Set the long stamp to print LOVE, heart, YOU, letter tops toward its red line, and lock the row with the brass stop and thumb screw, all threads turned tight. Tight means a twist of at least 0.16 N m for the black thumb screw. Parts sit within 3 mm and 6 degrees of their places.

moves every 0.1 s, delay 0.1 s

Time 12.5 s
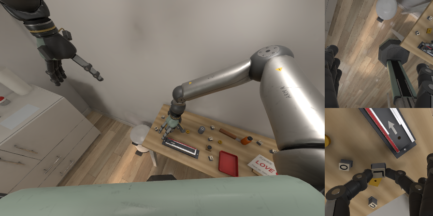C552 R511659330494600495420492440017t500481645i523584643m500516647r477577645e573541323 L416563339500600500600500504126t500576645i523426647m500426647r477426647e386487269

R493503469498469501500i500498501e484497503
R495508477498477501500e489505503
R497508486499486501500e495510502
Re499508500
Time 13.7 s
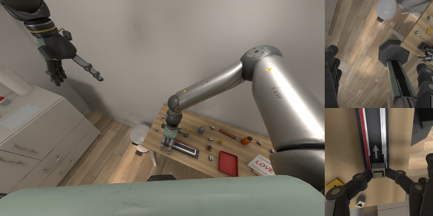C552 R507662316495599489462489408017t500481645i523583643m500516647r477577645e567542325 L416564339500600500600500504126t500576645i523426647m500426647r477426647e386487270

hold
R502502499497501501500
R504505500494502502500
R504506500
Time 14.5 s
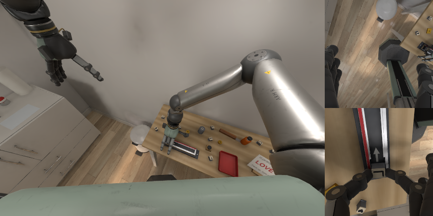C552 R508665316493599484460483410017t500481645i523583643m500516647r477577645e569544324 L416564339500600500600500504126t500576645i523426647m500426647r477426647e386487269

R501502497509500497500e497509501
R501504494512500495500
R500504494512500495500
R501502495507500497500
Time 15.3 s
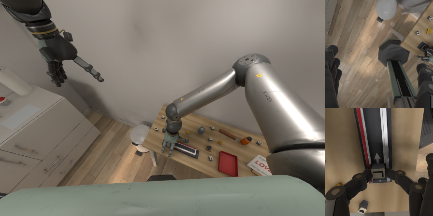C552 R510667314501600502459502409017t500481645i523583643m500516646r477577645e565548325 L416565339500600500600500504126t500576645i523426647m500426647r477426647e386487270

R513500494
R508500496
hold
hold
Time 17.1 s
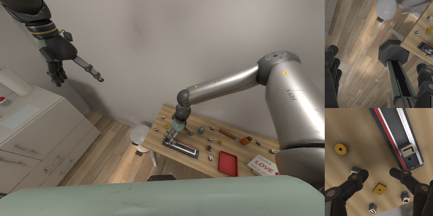C552 R521661330499600499420499440035t500473645i523598633m500526647r477596635e581545322 L416564339500600500600500504126t500576645i523426647m500426647r477426647e386487270

R511509525500522501500i500503497r500507494e504510499
R506507511500511501500r500504497
R502502503i500504496
Ri500504496
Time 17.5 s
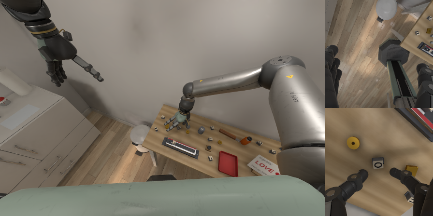C552 R527663343497600498404497472036t500472645i523599633m500526647r477602630e585547320 L416564339500600500600500504126t500576645i523426647m500426647r477426647e386487269

hold
R500501499t500502500m500498500
R500511500t500504499i500504497m500495499
R499521500t500507498i500501499m500490497r500495504
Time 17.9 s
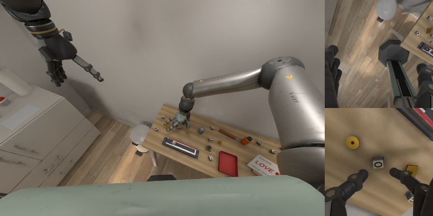C552 R526664343497600499404497472035t500473645i523599633m500526647r477602629e585547320 L416564339500600500600500504126t500576645i523426647m500426647r477426647e386487270

R500520499t500502500i500504497m500498500r500500499
R501513499m500502501r500501499
R500508499t500498501
R500505499i500501499
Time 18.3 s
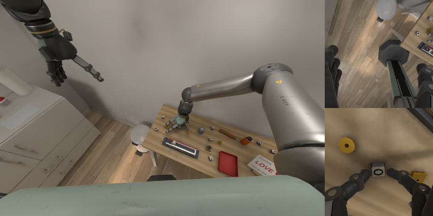C552 R526672343497600499404497472028t500476645i523602630m500522646r477602630e583553321 L416564339500600500600500504126t500576645i523426647m500426647r477426647e386487269

R500502499i500502498m500501500
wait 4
R501499499
hold
R501499499
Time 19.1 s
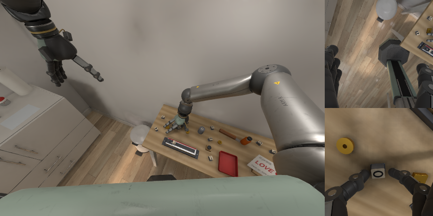C552 R526673343497600499404497472030t500475645i523601631m500524647r477603629e582554321 L416564339500600500600500504126t500576645i523426647m500426647r477426647e386487270

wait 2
Rt500504500i500502498m500496500
Rt500505500m500493500
Rt500505500m500490500
Rt500505500i500502498m500495500
Rt500505500m500495500
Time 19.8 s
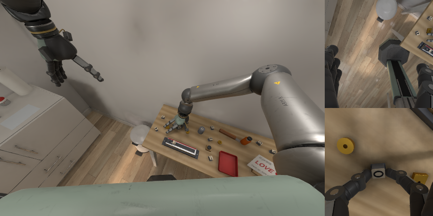C552 R526673343497600499404497472020t500479645i523601631m500517647r477603629e582554321 L416564339500600500600500504126t500576645i523426647m500426647r477426647e386487270

Rt500503499m500496499
Rt500505498i500499500m500491497r500496504
Rt500506497i500496503m500489495r500494505
Rt500507497i500494505m500488495r500494505
R501498499i500495504r500494505
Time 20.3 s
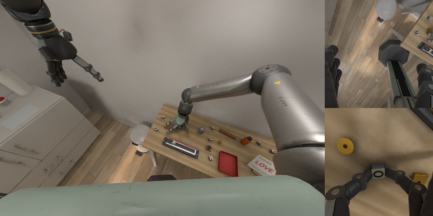C552 R526673343497600499404497472017t500481645i523595636m500516647r477599632e582554321 L416564339500600500600500504126t500576645i523426647m500426647r477426647e386487270

R500492498500499500500i500496503r500494505
R498482496500497500500r500493505
R493477488500490501500
R485477475499478503500e499481501
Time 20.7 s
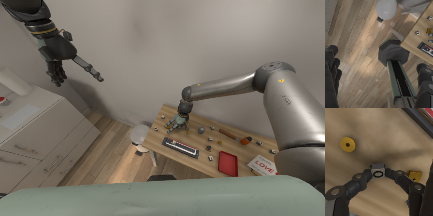C552 R525668342496600499405496468017t500481645i523591639m500516646r477592638e583552321 L416564339500600500600500504126t500576645i523426647m500426647r477426647e386487269

R479483466497470504500i500498501m500489496r500495503
R476488463496466504500r500494504
R476493463496466504500
R476494465496467503500i500498501r500496502
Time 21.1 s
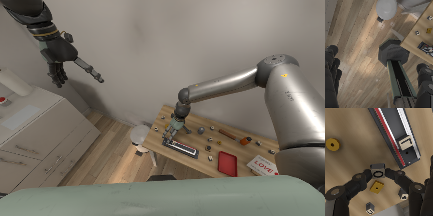C552 R516662328493599492430489430017t500481645i523588640m500516646r477586642e581547322 L416565339500600500600500504126t500576645i523426647m500426647r477426647e386488270

R480499470496472502500i500496502r500499500e477497506
R486505478497480502500e480502504
R493506487498489501500i500496502r500498501e487505502
R497503494i500496502r500496502e495502502
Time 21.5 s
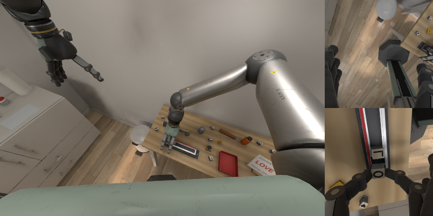C552 R508661316494599485460484410017t500481645i523585642m500516646r477584643e573544324 L416564339500600500600500504126t500576645i523426647m500426647r477426647e387487270

R500500498500499501500
Ri500496502
hold
R502502500499500500500
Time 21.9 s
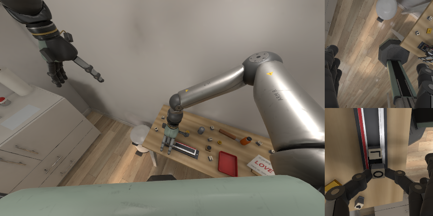C552 R508663315493599484463483409017t500481645i523581644m500516646r477580644e571546324 L416565339500600500600500504126t500576645i523426647m500426647r477426647e386488270

R503505501496500502500
R503507501495500502500
R503506500
R501503499
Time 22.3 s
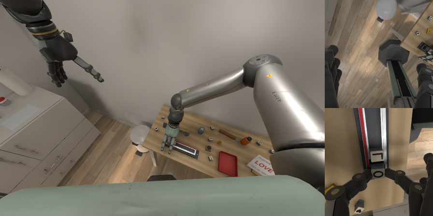C552 R508666316492597479463478410017t500481645i523580645m500516646r477580644e572548324 L416565339500600500600500504126t500576645i523426647m500426647r477426647e386488270

R501501501
R501500500503500499500
R501501497507500498500
R501503496510500496500
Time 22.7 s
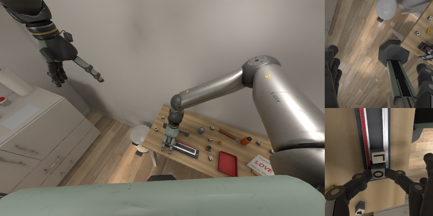C552 R509666316493598482463481409017t500481645i523580645m500516646r477580644e572548324 L416565339500600500600500504126t500576645i523426647m500426647r477426647e386488270

R501505495512500495500e489509502
R501504495510500496500e493512501
R504502496505500498500e498507500
R507501496
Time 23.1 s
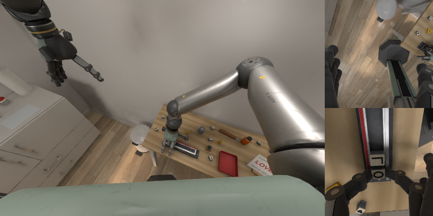C552 R509667315499600497462497407017t500481644i523580645m500516646r477580645e569550325 L416564339500600500600500504126t500576645i523426647m500426647r477426647e386487270

R511501495
R513501494
R513501494
R510500495
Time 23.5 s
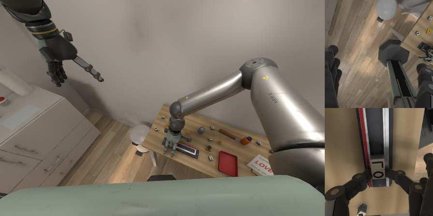C552 R513667313499600497462497407017t500481644i523580645m500516646r477580645e571550324 L416564339500600500600500504126t500576645i523426647m500426647r477426647e386487270

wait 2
R502501499
hold
Rt500503499m500494498
R501500499t500499500m500499500
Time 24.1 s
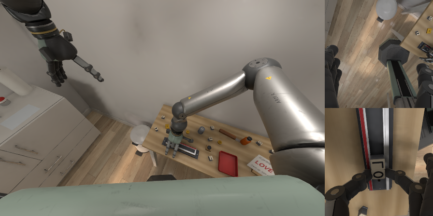C552 R515667312499600497462497407017t500481644i523580645m500516646r477580645e574550324 L416564339500600500600500504126t500576645i523426647m500426647r477426647e386487270

R501499499m500501500
hold
R501498499t500499500m500501500
Rm500501500
R502492499t500495500i500501499m500505500r500501499
R503481499500501500500t500492500i500512493m500508500r500512493
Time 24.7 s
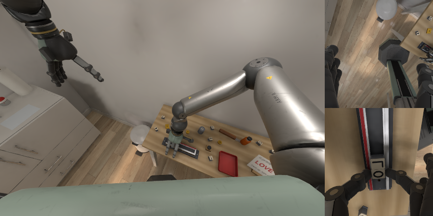C552 R515667312499600497462497407021t500479645i523580645m500518647r477580645e574550324 L416564339500600500600500504126t500576645i523426647m500426647r477426647e386487270

R515473499500504500500t500494500i500514492r500514492
R533472498501508499500i500516490r500516490
R549478497501512499500i500513491r500512491
R559490496501514499500i500509492r500509493e563499472
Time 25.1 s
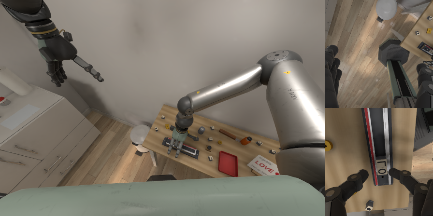C552 R522657312499600498456498410034t500473645i523592637m500525647r477593637e583542321 L416564339500600500600500504126t500576645i523426647m500426647r477426647e386487270

R562497496501515500500i500506495r500506495e567510463
R561500495501515499500e563514457
R561500496502515499500i500502498r500501499
R561500496502515499500r500501499e554511444
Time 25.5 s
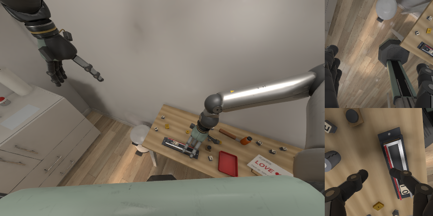C552 R547654311500600499438499422035t500472645i523602630m500526647r477602630e611544305 L416564339500600500600500504126t500576645i523426647m500426647r477426647e386487270

R560499496501515499500r500502498e546511442
R562500496501516499500e539508439
R561500496502515499500e531504441
R562499496502515499500
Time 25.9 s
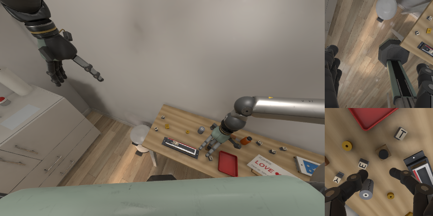C552 R574654310500600501421501438035t500472645i523602629m500526647r477601631e632548278 L416564339500600500600500504126t500576645i523426647m500426647r477426647e386487270

R560499496502515499500
R560499496502515499500
R560500496502515499500
R559500496502515500500
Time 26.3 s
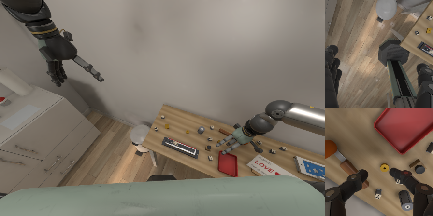C552 R602654309502600504409503458035t500472645i523602629m500526647r477601631e640552251 L416564339500600500600500504126t500576645i523426647m500426647r477426647e386487270

R560499496501516500500
R560499497502515499500
R559499497502515499500e499506481
R559499496502515500500e499506487
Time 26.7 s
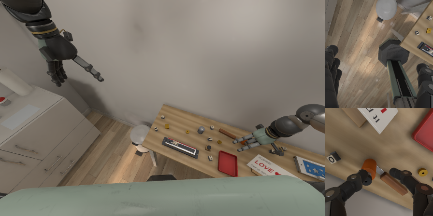C552 R629654307502600506402504481035t500472645i523602629m500526647r477601631e641554237 L416564339500600500600500504126t500576645i523426647m500426647r477426647e386487270

R559499496502515500500e499504493
R560499495502515500500
R560499496502515500500
R559499497502515500500
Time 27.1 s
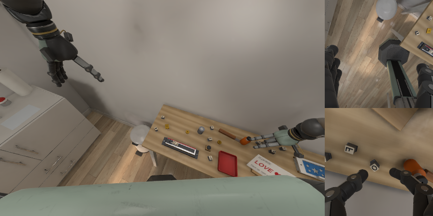C552 R656655306503600508400503504035t500472645i523602629m500526647r477601631e640556233 L416565340500600500600500504126t500576645i523426647m500426647r477426647e385488271

R557503497502515499500
R555511497502514499500
R545517497502511499500
R529519498502507499500
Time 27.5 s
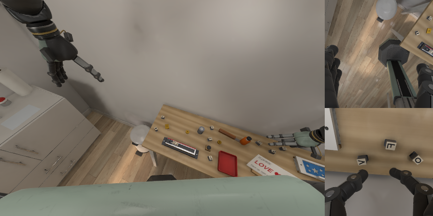C552 R682658305504599510404501526035t500472645i523602629m500526647r477601631e641554242 L416565340500600500600500504126t500576645i523426647m500426647r477426647e385488271

R515515498501504499500
R504506498
hold
hold
